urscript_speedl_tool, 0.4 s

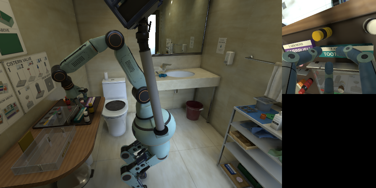R -406 415 792, 15 92 36, -59 38 -71, 31, tips 0 -24 147, 20 12 147, -20 12 147. Base. Camera 516, -1 41 91, 100 2 0

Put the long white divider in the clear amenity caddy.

speedl(in_tool([-0.100, 0.042, -0.049, -0.40, 0.29, 0.96]), a=5)
rq_move(200)
set_thumb([0.000, 0.000, 0.000])
set_index([0.000, 0.000, 0.000])
set_middle([0.000, 0.000, 0.000])
set_base([0.000, 0.000, 0.000])
